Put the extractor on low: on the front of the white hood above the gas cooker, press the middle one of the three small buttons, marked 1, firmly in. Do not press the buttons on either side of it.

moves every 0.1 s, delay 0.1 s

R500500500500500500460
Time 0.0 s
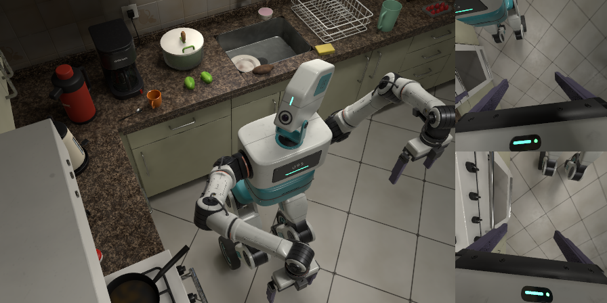C553 R541826357500600500591500542128e478771397 L639773432500600500591500542128e633741498

R497494498498501501460
R493485494496502502460
R487475490493503503460
R482466487490505503460
R477459485487507504460
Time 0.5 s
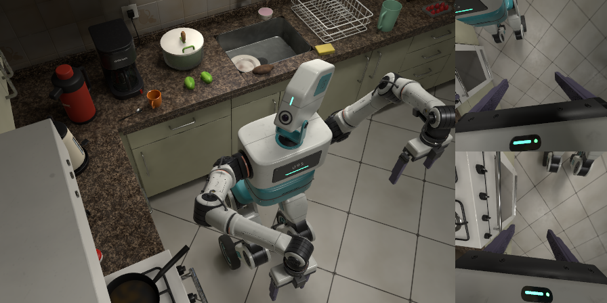C553 R535816353496599490593507537080e477767400 L639773432500600500591500542128e633741498

R473454484486508504460
R472453485486509504460e495480517
R471453485486509504460e496481518
R470452486485509504500e496483517
R470452487485509504500
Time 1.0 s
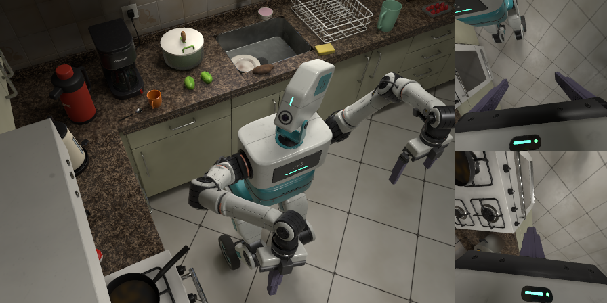C553 R520790345486593466596521517000e474757409 L639773432500600500591500542128e633741498

R469452489485509504500
R469453490486509504500
R469452491485509504500
R468451493485510504500
R468451495485510504500
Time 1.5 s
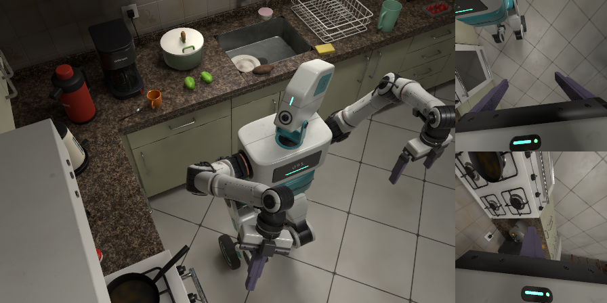C553 R503764340472579446595529493000e473751417 L639773432500600500591500542128e633741498

R469451497485509504500
R469451500485509505500e501488518
R468451502485510505500e502488518
R468450505485510505500
R469451508486510505500
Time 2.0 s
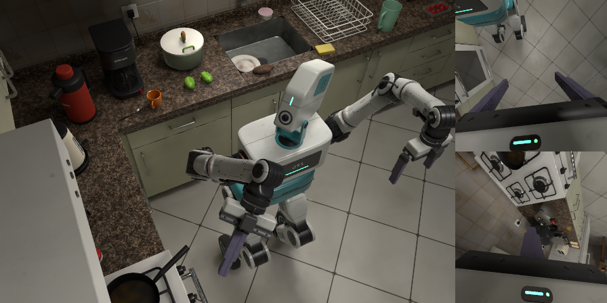C553 R485737341455559433589531468000e474745426 L639773432500600500591500542128e633741498

R469452511486511505500e502494509
R469452515486511505500e502495509
R468454517486511504500e502495510
R468454521487512504500e503495509
R469456524487513505500e503495509
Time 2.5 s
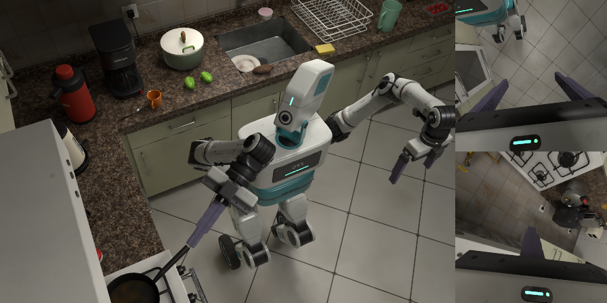C553 R468711349437538432578527443000e476741431 L639773432500600500591500542128e633741498

R469458526487513505500e502496508
R469460529487513505500e502497507
R469462531488513504500e502496509
R469464532488514504500
R470466533487514505500
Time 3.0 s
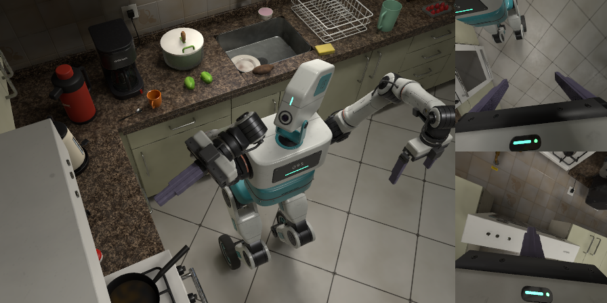C553 R451689366419518444559516421000e477739436 L639773432500600500591500542128e633741498

R472471529488513505500
R473476525490511504500e494501501
R479481518492509504500e493503496
R484488510494506503500e492503496
R491493505496503503500e494502498
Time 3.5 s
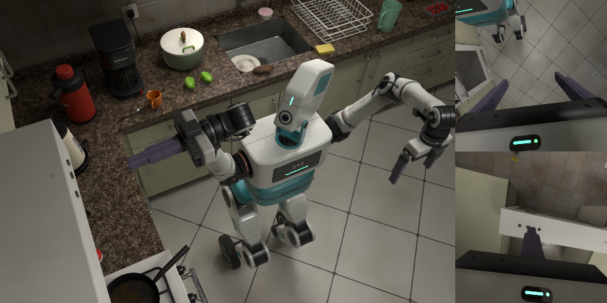C553 R439677378409503458542505409000e474739437 L639773432500600500591500542128e633741498

R496497502e497502500
hold
hold
R499500498
R490497493499499501500
R479494488499498502500
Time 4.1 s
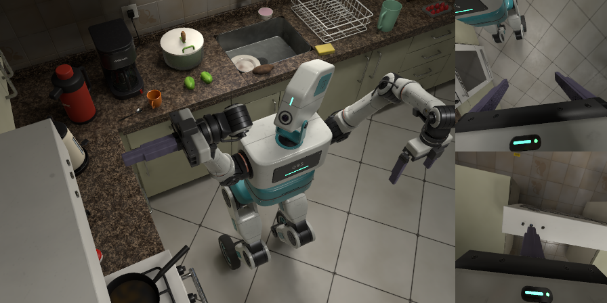C553 R437676378409500458542504409000e473740437 L639773432500600500591500542128e633741498

R469493484499497502500
R466492482499496502500
R469493483499496502500
R474495486499497502500
R481497490
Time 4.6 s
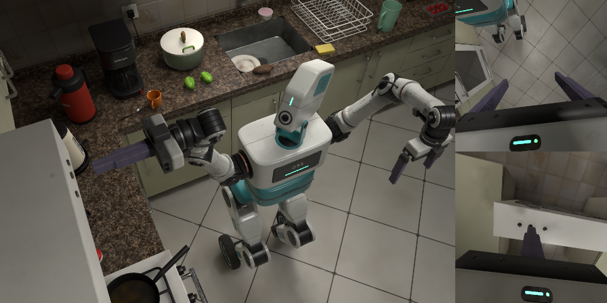C553 R421673369412497453547504412000e471742434 L639773432500600500591500542128e633741498

R487499493
R491499495
R491500496
R492500496
R492500497
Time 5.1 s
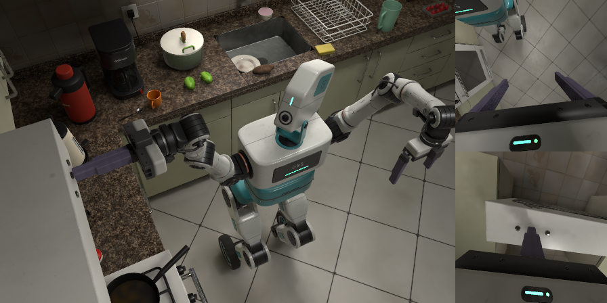C553 R414672366412496453547504412000e473742432 L639773432500600500591500542128e633741498

R493500497
hold
hold
hold
R502500501
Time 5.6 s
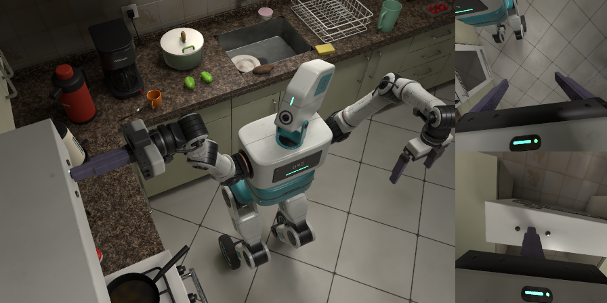C553 R414672366412497453547504412000e474742431 L639773432500600500591500542128e633741498

R512500506
R524500511
R535500516500500501540
R541505519500500500540e490501504
R542510520500500500540e492502500
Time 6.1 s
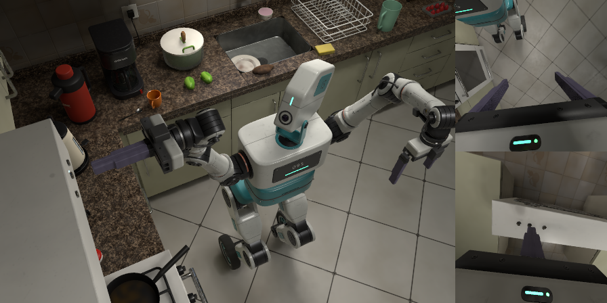C553 R428673372412495453547505412010e468742435 L639773432500600500591500542128e633741498

R540513519500500499540e495502499
R538513519500501499540
R531512515500501499540
R523510510501500500540
R512506505501500499538
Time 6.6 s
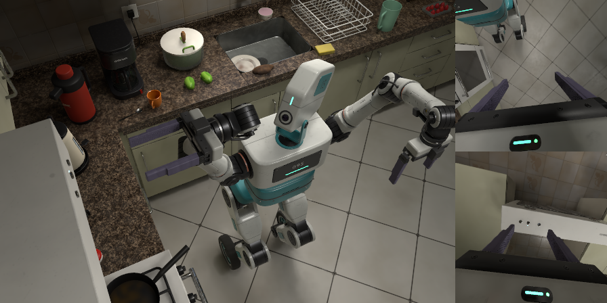C553 R447679381412495453547505412110e466742436 L639773432500600500591500542128e633741498

R503502502500500499500
R500500500
hold
hold
hold
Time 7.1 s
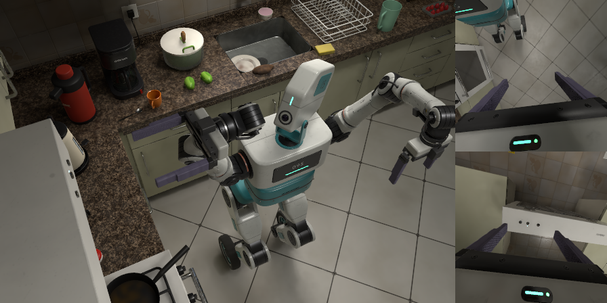C553 R448680381412496453547504412128e467742436 L639773432500600500591500542128e633741498

hold
hold
hold
hold
hold
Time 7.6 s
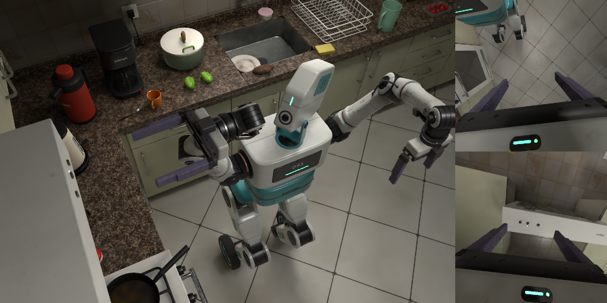C553 R448680381412496453547504412128e467742436 L639773432500600500591500542128e633741498

done
